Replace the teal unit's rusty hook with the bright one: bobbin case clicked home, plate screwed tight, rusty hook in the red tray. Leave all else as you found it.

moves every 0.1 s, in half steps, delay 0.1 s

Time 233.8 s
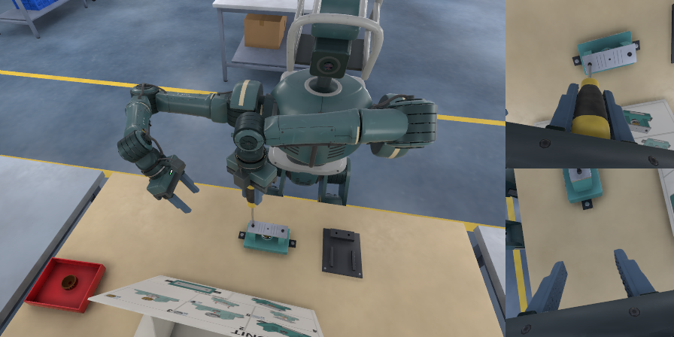C548 R457668371549587491481500402059e414636448 L499652361500600499564499423029e573592357

L503506500503624500500
L501506498503622500500
L501506498503624500500e497530483
L501506498501624498500
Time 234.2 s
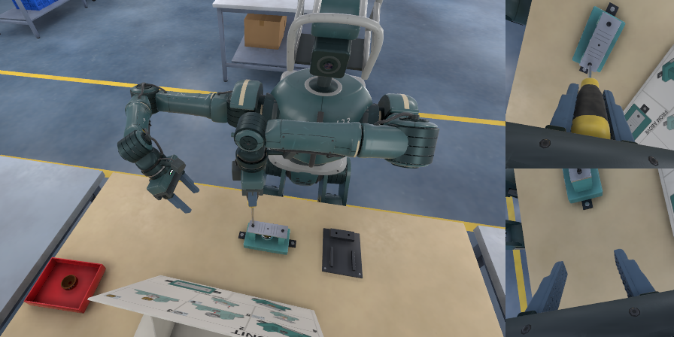C548 R457668371549587491481500402059e414636448 L499652361500600500480500402029e573599352

L501506498500624500500
L501506498501622498500
L501506498501622498500
L501506498501622498500
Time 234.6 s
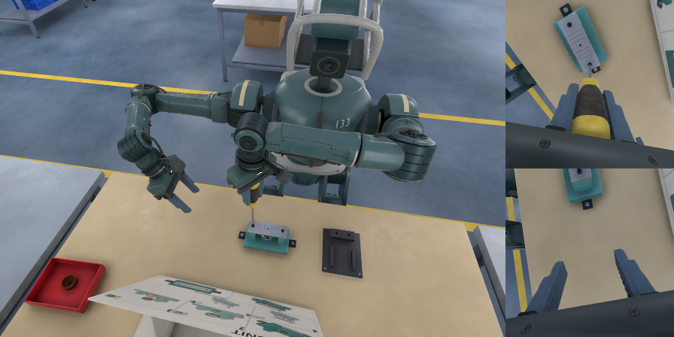C548 R457668371549587491481500402059e414636448 L499652361500600500411500454029e572605349

L501506498501624498500
L501506498501624498500e496522492
L501506498500624500500
L500504500500606500500
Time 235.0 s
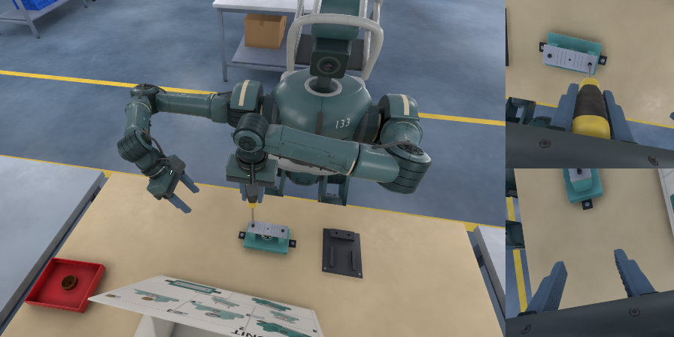C548 R457668371549587491481500402059e414636448 L499652361500600500409500541029e572610347

L498498499501524498500
L498492499501440498500
L500492500498396499500
L503496500497386500500
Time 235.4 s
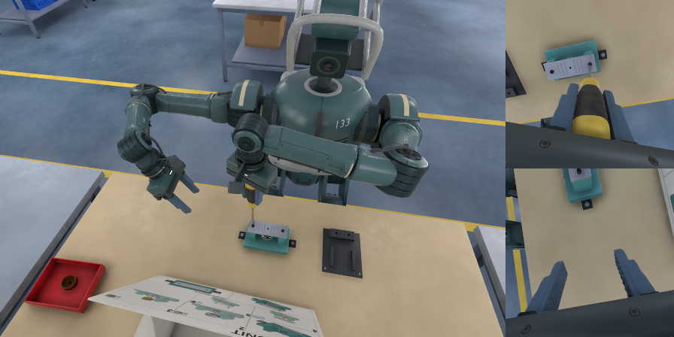C548 R457668371549587491481500402059e414636448 L499651361500600500409500541029e571609348

L503498500500384500500
L500498500500384500500e507472510
L500498500500386500500
L500500503498384499500
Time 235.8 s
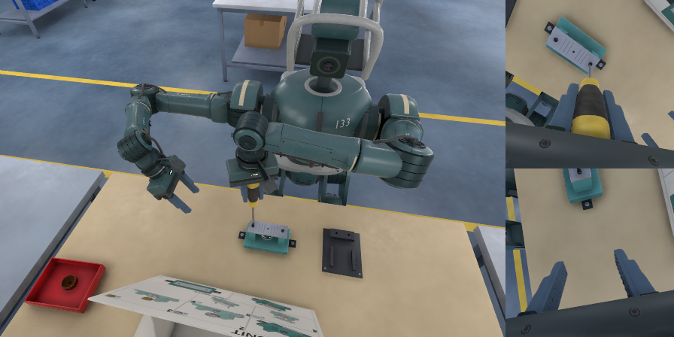C548 R457668371549587491481500402059e414636448 L499651361500600500409500458029e573603350

L502500501500386500500
L500500500498386499500
L500498500498384499500
L499500502498384499500e502466521
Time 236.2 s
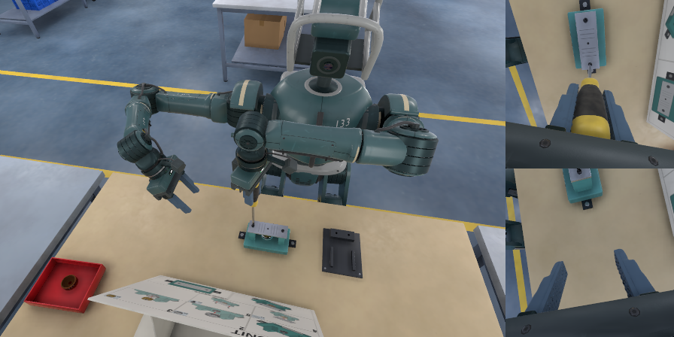C548 R457668371549587491481500402059e414636448 L499651361501600500471500404029e573598353

L499500502499384502500
L499500502499384502500
L500498500498386499500
L498498499498386499500
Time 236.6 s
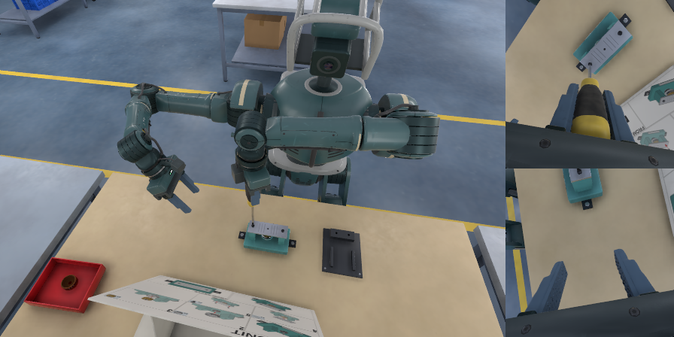C548 R457668371549587491481500402059e414636448 L499651361500600500553500415029e574591357

L497500500498386499500
L499500502500384500500
L500500500500384500500e496468536
L500500500498384499500
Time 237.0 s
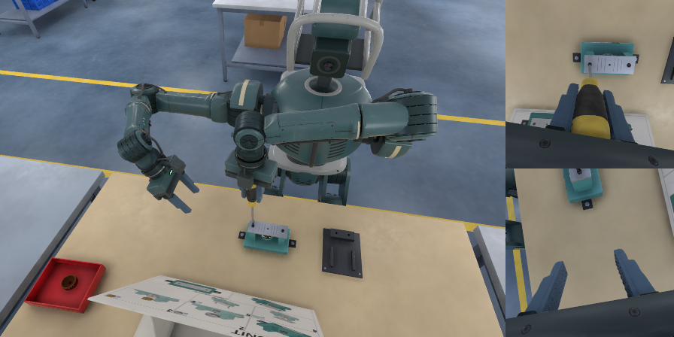C548 R457668371549587491481500402059e414636448 L499651361500600500599500483029e573585364

L498500499498384499500
L498500499498384499500
L500500497500384500500
L500500500500392500500
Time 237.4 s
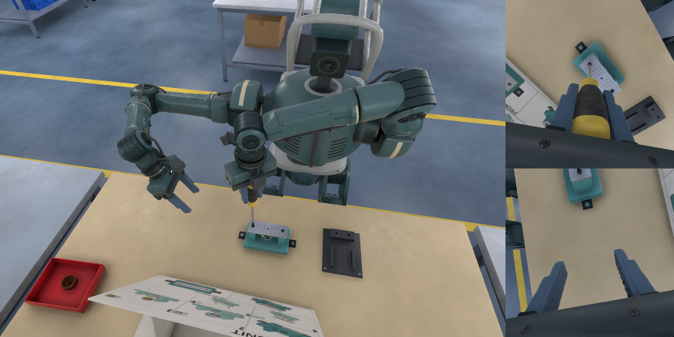C548 R457668371549587491481500402059e414636448 L499651361501600500578500563029e571580372

L500500500500432500500
L500500500498474499500
hold
hold
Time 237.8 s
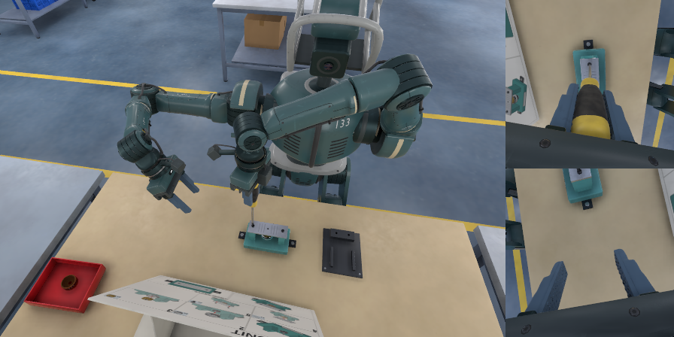C548 R457668371549587491481500402059e414636448 L499651361501600500546500589029e570578375

L500506500502520501500
L500510500502544501500
L502508501502576501500
L502506501500606503500
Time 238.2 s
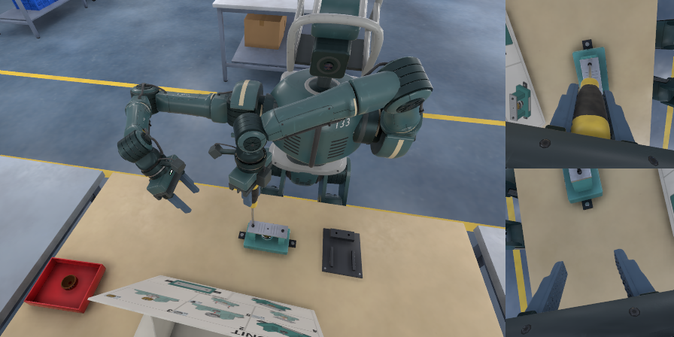C548 R457668371549587491481500402059e414636448 L499652361500600500564500577029e571580371

L502506501502620501500
L500506500502622501500
L500506500502622501500e507528463
L502506501502624501500
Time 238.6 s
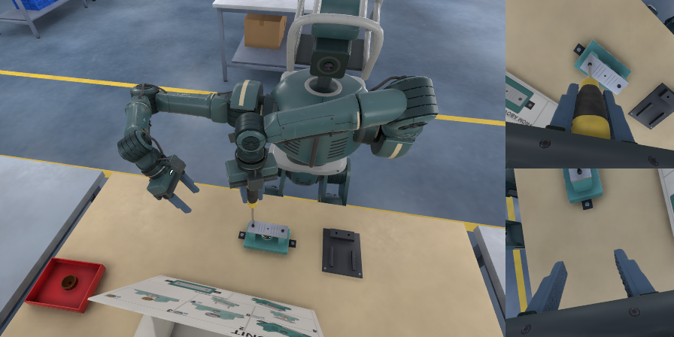C548 R457668371549587491481500402059e414636448 L499652361500600500600500502029e573586363

L502506501502624501500
L500506500502622501500
L501506498503622500500
L501506498502624501500
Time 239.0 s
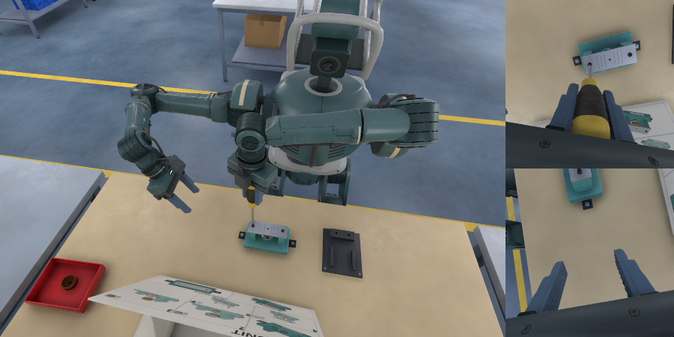C548 R457668371549587491481500402059e414636448 L499652361500600499564500423029e574593356

L501506498502622501500e502532477
L500506500502622501500
L500506500500622500500
L501506498500622500500
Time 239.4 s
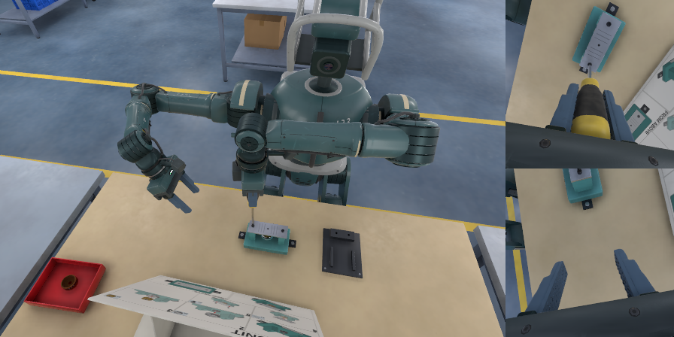C548 R457668371549587491481500402059e414636448 L499652361500600500480500402029e573599352

L501506498502622501500
L501506498503624500500
L500506497500624500500e497526488
L498506499500622500500
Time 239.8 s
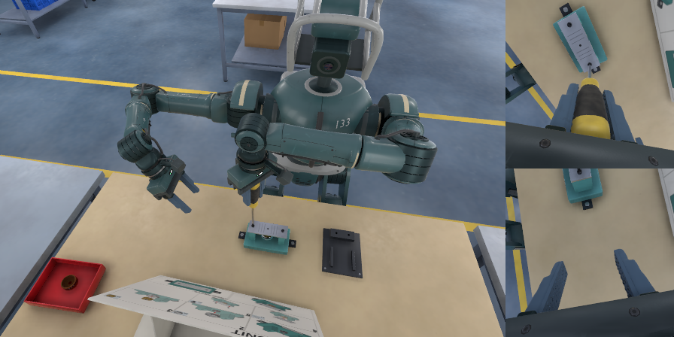C548 R457668371549587491481500402059e414636448 L499652361500600500411500454029e573605349

L498506499500624500500
L498506499500624500500
L500506500500624500500
L500506500500606500500
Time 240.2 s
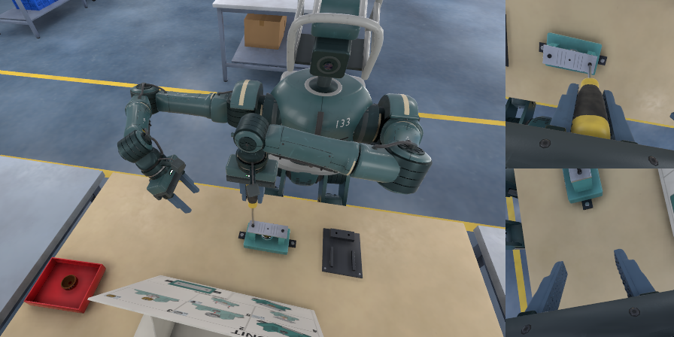C548 R457668371549587491481500402059e414636448 L499652361500600500409500540029e572610347

L500500500500528500500
L501494498500438500500
L501492498500394500500e506472509
L500494500500386500500e507470510
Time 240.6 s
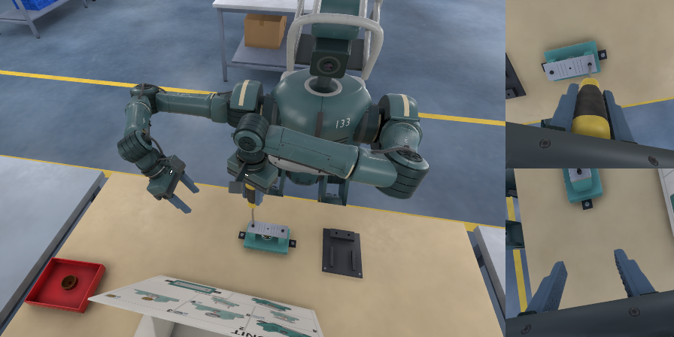C548 R457668371549587491481500402059e414636448 L499652361500600500409500541029e572609348

L500498500500384500500
L502498501500384500500
L502500501500384500500
L502500501500386500500
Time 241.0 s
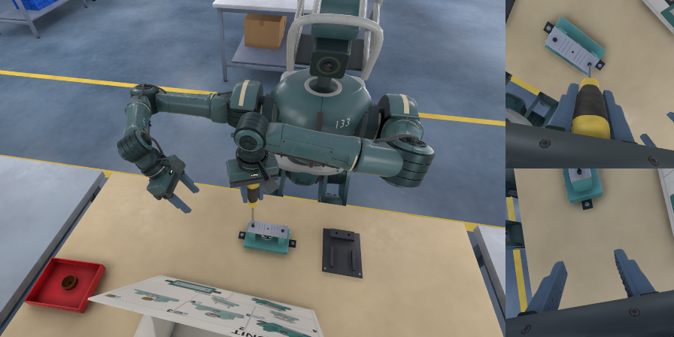C548 R457668371549587491481500402059e414636448 L499651361500600500409500459029e573604350

L500500500500384500500
L500498500500386500500e503468517
L499498502500384500500
L499498502500386500500
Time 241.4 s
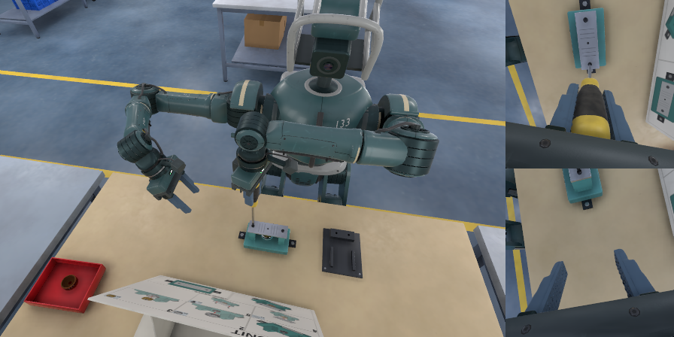C548 R457668371549587491481500402059e414636448 L499651361499600500471500404029e574597353

L499500502500386500500
L500500500501384498500
L500500500501384498500
L500500500498386499500e499466529
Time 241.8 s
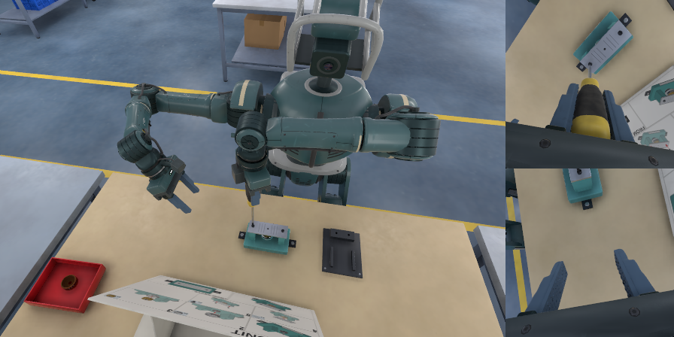C548 R457668371549587491481500402059e414636448 L499651361500600501553501415029e574592357

L499500502498386499500
L499498502500384500500
L498498499500384500500
L498500499500386500500
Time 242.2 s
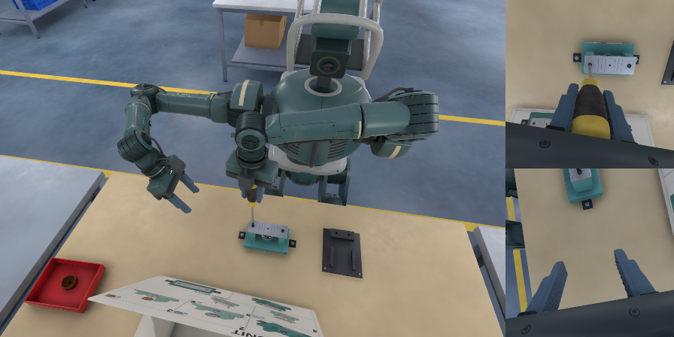C548 R457668371549587491481500402059e414636448 L499651361499600500599501484029e573585363

L500502500498386499500
L500502500500384497500e489470542
L500502500501384498500
L498500499500392500500
